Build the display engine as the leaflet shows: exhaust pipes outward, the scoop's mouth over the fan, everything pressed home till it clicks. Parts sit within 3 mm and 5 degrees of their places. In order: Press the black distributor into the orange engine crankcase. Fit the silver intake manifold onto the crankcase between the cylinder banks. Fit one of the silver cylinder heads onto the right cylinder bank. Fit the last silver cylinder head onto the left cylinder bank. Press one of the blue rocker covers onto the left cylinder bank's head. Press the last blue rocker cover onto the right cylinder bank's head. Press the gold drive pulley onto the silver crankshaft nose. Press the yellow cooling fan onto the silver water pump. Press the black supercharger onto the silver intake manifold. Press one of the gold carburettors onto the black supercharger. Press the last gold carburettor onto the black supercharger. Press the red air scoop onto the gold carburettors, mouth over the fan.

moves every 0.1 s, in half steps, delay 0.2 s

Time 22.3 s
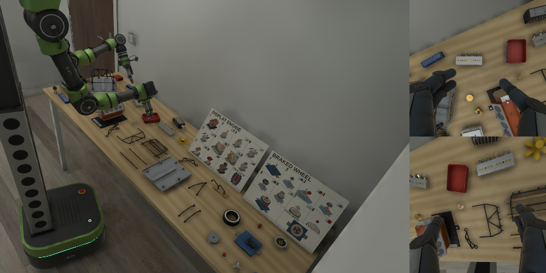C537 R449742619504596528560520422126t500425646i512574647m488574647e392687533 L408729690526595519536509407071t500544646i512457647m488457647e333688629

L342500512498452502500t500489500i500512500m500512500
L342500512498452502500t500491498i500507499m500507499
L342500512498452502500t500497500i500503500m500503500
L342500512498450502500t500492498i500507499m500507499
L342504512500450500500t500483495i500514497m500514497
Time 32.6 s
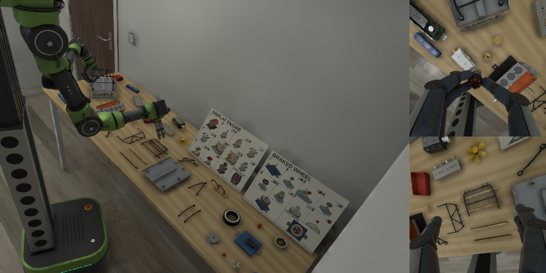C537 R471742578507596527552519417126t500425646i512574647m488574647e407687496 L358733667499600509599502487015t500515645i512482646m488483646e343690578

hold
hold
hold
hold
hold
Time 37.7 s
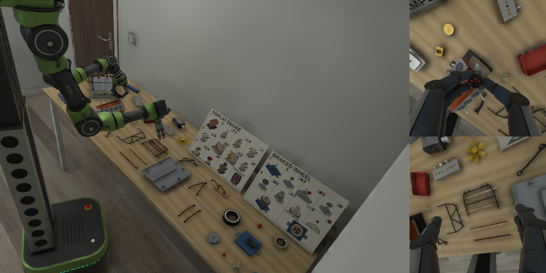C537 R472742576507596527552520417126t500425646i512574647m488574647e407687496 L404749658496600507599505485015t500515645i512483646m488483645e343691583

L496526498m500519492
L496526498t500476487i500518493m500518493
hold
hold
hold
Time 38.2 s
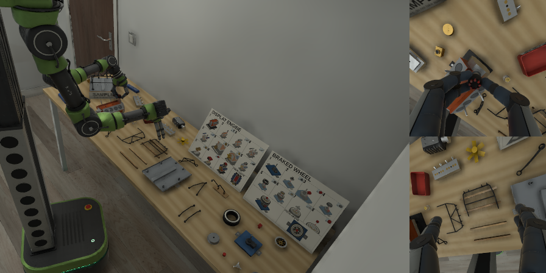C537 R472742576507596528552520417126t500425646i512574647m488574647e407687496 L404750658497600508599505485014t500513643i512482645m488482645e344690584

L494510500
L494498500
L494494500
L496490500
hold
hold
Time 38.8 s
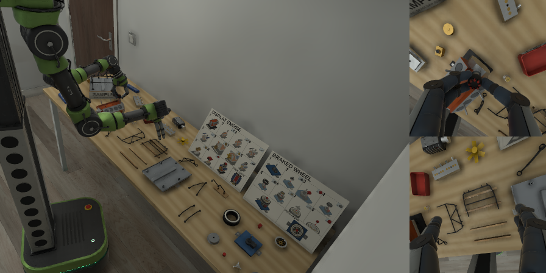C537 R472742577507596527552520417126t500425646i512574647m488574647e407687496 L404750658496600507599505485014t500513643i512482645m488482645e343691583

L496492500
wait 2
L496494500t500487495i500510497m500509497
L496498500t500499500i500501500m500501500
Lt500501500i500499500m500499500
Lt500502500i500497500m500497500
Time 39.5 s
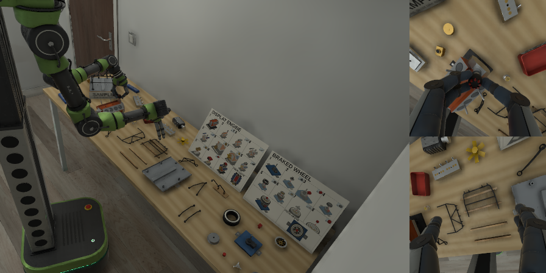C537 R472742577507596527552520417126t500425646i512574647m488574647e407687496 L404749658496600507599505485016t500515644i512482646m488483646e343691583

Lt500503499i500496500m500496500
Lt500507500i500493500m500493500
Lt500509500i500495500
Lt500508501
Lt500504501i500499501m500498501
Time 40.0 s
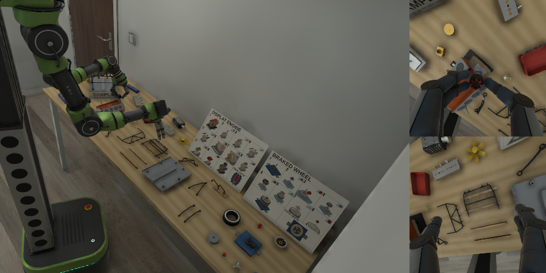C537 R472742577507596527552520417126t500425646i512574647m488574647e407687496 L404749658496600507599505485027t500521644i512476646m488477646e343691583

hold
L498492498
L498486498
L498472498
L492462498500498500500t500504500i500496500m500496500
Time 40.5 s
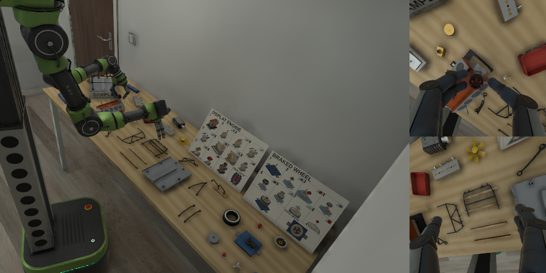C537 R472742577507596527552520417126t500425646i512574647m488574647e407687496 L404749658496600507599505485036t500527645i512474647m488474647e343691583

L466448504500490500500t500513500i500487500m500488500
L434444510498482498500t500518500i500482500m500482500
L398456516498470498500t500514500
L374476520498462498500
L360492522498456498500
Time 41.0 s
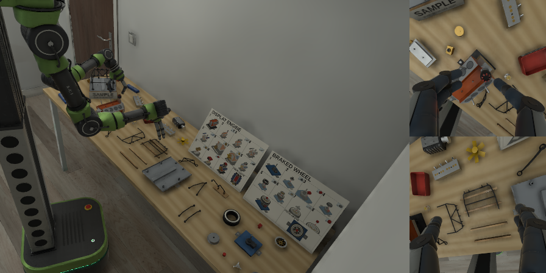C537 R472742577507596527552520417126t500425646i512574647m488574647e407687496 L394739660497600506600504494066t500542645i512459647m488459647e342691580

L358502524498454498500m500499500
L360516524498452498500
L364534524498452498500
L374560522498452498500
L386582520498452498500
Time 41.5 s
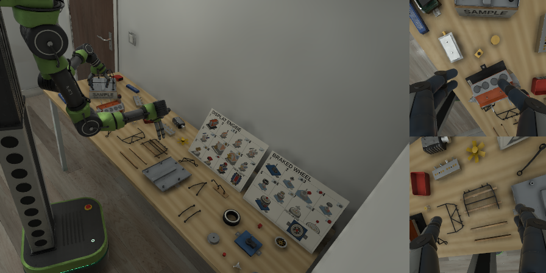C537 R472742577507596527552520417126t500425646i512574647m488574647e407687496 L364740665498600503596501528072t500545645i512456647m488456647e342690573

L398602516498454500500
L412610514498456500500
L434602510500466500500
L454584506500476500500
L476558502500486500500
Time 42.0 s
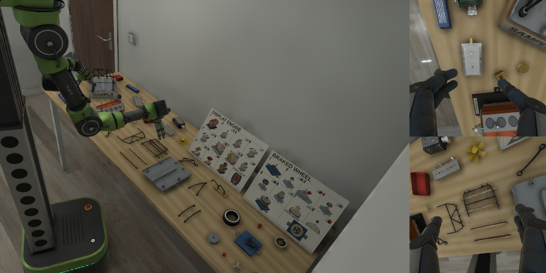C537 R472742577507596527552520417126t500425646i512574647m488574647e407687496 L343761669500600500581500558072t500545645i512456647m488456647e344690575

L488536500
L496518500
L498510498
hold
hold
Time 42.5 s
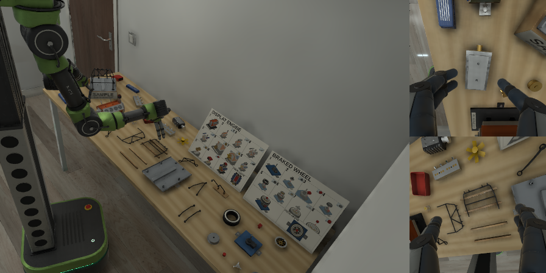C537 R472742577507596527552520417126t500425646i512574647m488574647e407687496 L340769670500600500578500563072t500545645i512456647m488456647e344690577

hold
L500508496
L502518494
L502530492
L502536492
L500540494502500500500
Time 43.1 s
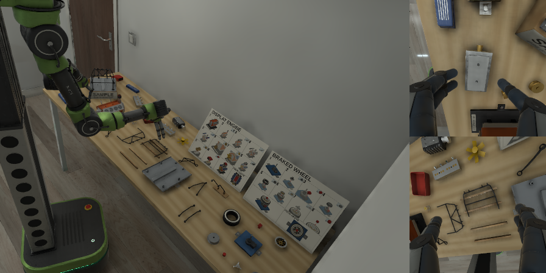C537 R472742577507596527552520417126t500425646i512574647m488574647e407687496 L340772669500600500578500563072t500545645i512456647m488456647e344690578

L500540496
L500534498
L498528498t500498500i500502500m500502500
L498518498t500495500i500503500m500503500
L498512498t500498500i500502500m500502500
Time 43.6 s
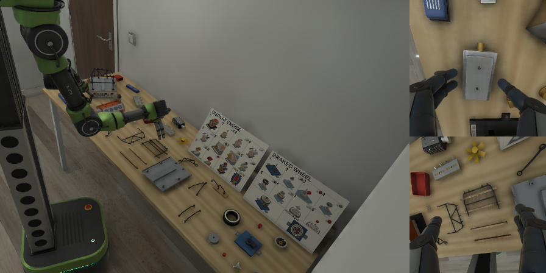C537 R472742577507596527552520417126t500425646i512574647m488574647e407687496 L341780668500600500578500563072t500545645i512456647m488456647e344691580

L500506498t500493500i500505500m500505500
Lt500501500i500501500m500501500
hold
Lt500496500i500504500m500504500
Lt500495500i500505500m500505500
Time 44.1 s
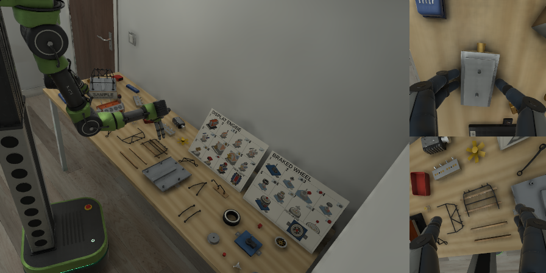C537 R472742577507596527552520417126t500425646i512574647m488574647e407687496 L341783669500600501578500563063t500540645i512460647m488460647e343691581

hold
Lt500495500i500505500m500505500
Lt500499500i500501500m500505500
Lt500494499i500505499m500505499
Lt500487497i500510498m500509498
Lt500481495i500514497m500513497
Lt500482496
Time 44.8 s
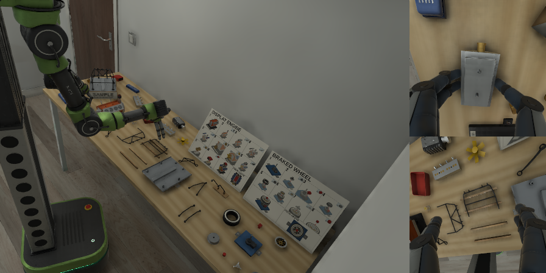C537 R472742577507596527552520417126t500425646i512574647m488574647e407687496 L341783668500600501578500563055t500536645i512465647m488465647e343691580

L498492498t500482496i500515497m500515497
L498486498
L498474498
L498466498
L500460500
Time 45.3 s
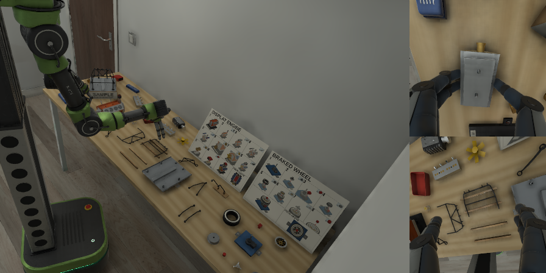C537 R472742577507596527552520417126t500425646i512574647m488574647e407687496 L341782668500600500578500563053t500535645i512465647m488465647e344691580

L500458498
L500462498
L498470498
L498482498
hold
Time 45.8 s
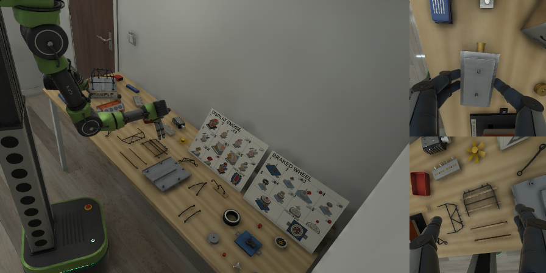C537 R472742577507596527552520417126t500425646i512574647m488574647e407687496 L341774668500600501578500563053t500535645i512465647m488465647e344690577

hold
hold
L498486496502504504500t500491499i500508499m500508499
L494472494504512508500t500498500i500502500m500502500
L486458490508528516500t500491499i500507499m500507499
L476450490512544524500t500483497i500513498m500513498
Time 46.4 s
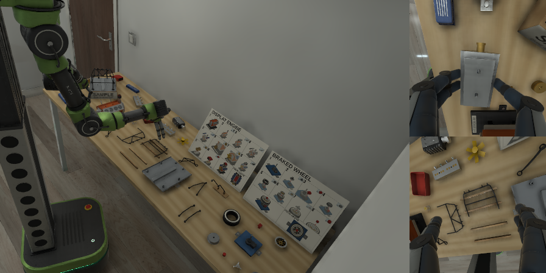C537 R472742577507596527552520417126t500425646i512574647m488574647e407687496 L340772668499600501578500562053t500535645i512465647m488465647e344690576

L466444494516558532500t500480495i500515497m500515497
L456440502518566536500
L452438512518572538500t500482496
L452438522518574538500
L458436526518574538500
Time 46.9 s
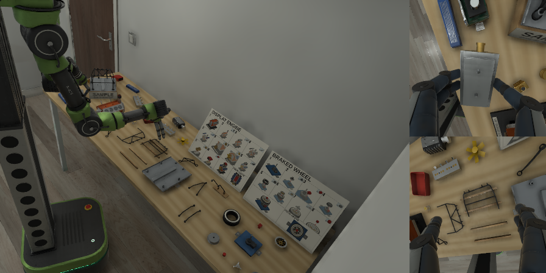C537 R472742577507596527552520417126t500425646i512574647m488574647e407687496 L335761668483598513593512534052t500534645i512464647m488465647e345690571

L466436524518574536500
L478434520518576534500
L486434514516576534500
L496434510516576534500
L504434506514576532500
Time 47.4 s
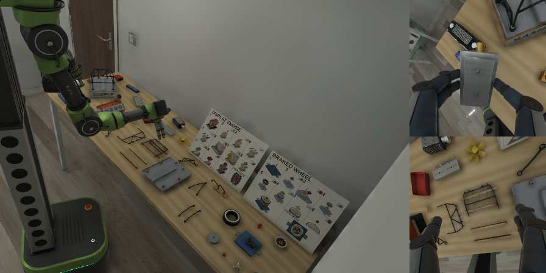C537 R472742577507596527552520417126t500425646i512574647m488574647e407687496 L326746674472586543589540479052t500534645i512464647m488465647e346690569

L514436500514578532500
L522438496512578530500
L534442488512578530500
L546448484510578530500
L562460478510580530500
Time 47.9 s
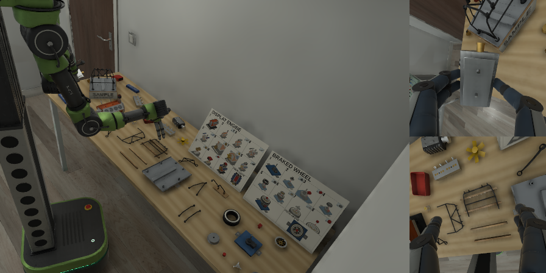C537 R472742577507596527552520417126t500425646i512574647m488574647e407687496 L328733675483575564557560444052t500534645i512464647m488465647e347689566

L576472474508580530500
L586486472506580530500
L590496474506578530500
L590506474504578530500
L590512472504580530500
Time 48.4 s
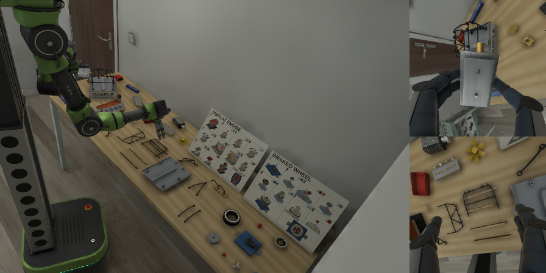C537 R472742577507596527552520417126t500425646i512574647m488574647e407687496 L345725671511570571495572430052t500534645i512464647m488465647e344687558

L588516470502580532500
L584520468500580532500
L580522468498578532500
L574524466498578532500
L570528466496578534500
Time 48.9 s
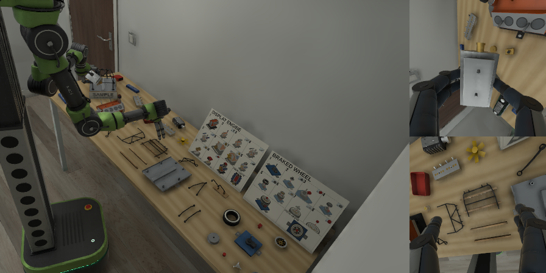C537 R472742577507596527552520417126t500425646i512574647m488574647e407687496 L365728665533574558441565451052t500534645i512464647m488465647e336687558

L564528464496578534500
L558530464494576536500
L552530464494574536500
L542530462492574538500
L534528462492574540500
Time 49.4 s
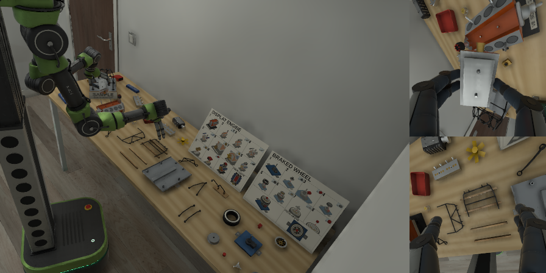C537 R472742577507596527552520417126t500425646i512574647m488574647e407687496 L379734657540584536412546490052t500534645i512464647m488465647e333688563

L522528462490574542500
L516528464490572542500
L518532472488570544500
L524538480490566544500
L526540490492554538500
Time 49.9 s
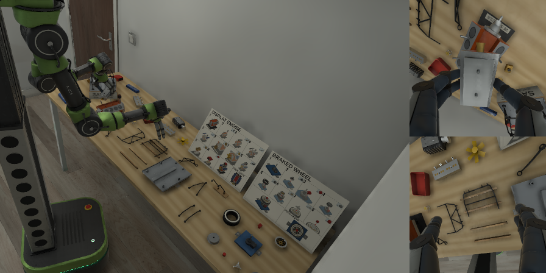C537 R472742577507596527552520417126t500425646i512574647m488574647e407687496 L386742648522597509412516544052t500534645i512464647m488465647e333689572

L522540494494538528500
L512534498496520514500
L506526498
L498516498500502500500
L498508498
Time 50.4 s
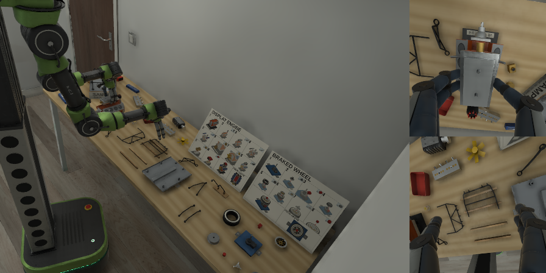C537 R472742577507596527552520417126t500425646i512574647m488574647e407687496 L390750646500600500429500570052t500534645i512464647m488465647e337690578

hold
L500500498500500500500
hold
hold
hold
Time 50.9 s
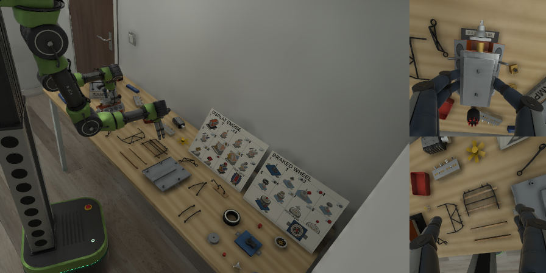C537 R472742577507596527552520417126t500425646i512574647m488574647e407687496 L391753646500600500429500571052t500534645i512464647m488465647e338690578

L498500498
L498502498
L498504498
L498504500
L498504500
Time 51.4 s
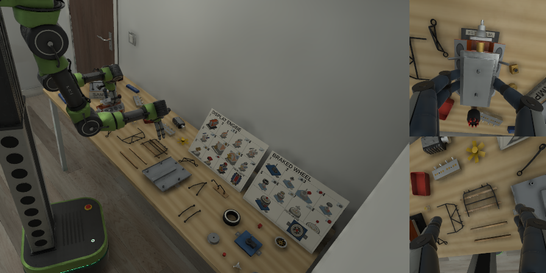C537 R472742577507596527552520417126t500425646i512574647m488574647e407687496 L391753646500600500429500571052t500534645i512464647m488465647e338690578

L498504498
L500506498
L500508498
L500510498
L498508498
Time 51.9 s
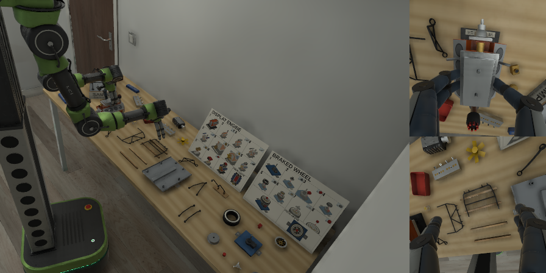C537 R472742577507596527552520417126t500425646i512574647m488574647e407687496 L391755646500600499429500571052t500534645i512464647m488465647e338690578

L498506498
hold
hold
L498508500t500479494i500518496m500518496
L498512500t500473492i500523495m500523495
L498518498t500472491
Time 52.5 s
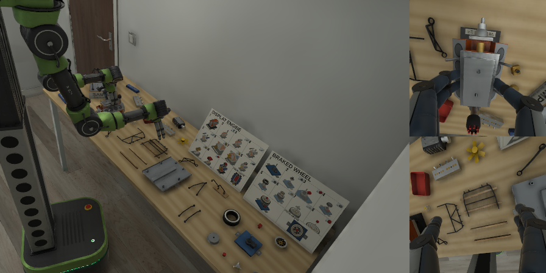C537 R472742576507596527552520417126t500425646i512574647m488574647e407687496 L391756646500600500429500571052t500534645i512465647m488465647e338690578

L498522498i500524494m500524494
L498526498
L498526500i500523495
Lm500523495
hold
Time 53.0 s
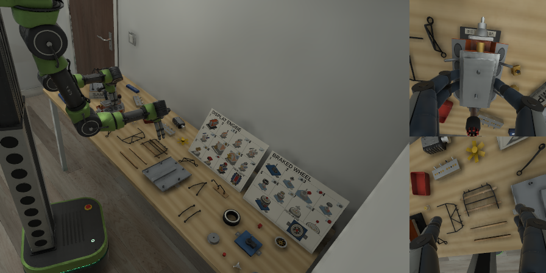C537 R472742576507596528552520417126t500425646i512574647m488574647e407687496 L390758646500600500429500571048t500532644i512467646m488467646e338690579

hold
L498506500
L498498500
L498494500
L500490498
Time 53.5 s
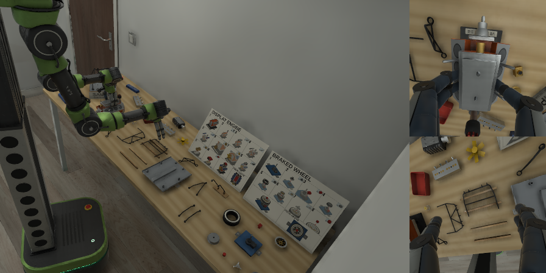C537 R472742576507596527552520417126t500425646i512574647m488574647e407687496 L390758646501600498429502571047t500531644i512467646m488467646e338690578

L500490498
hold
hold
L500490498
hold
Lt500481495i500516497m500516497
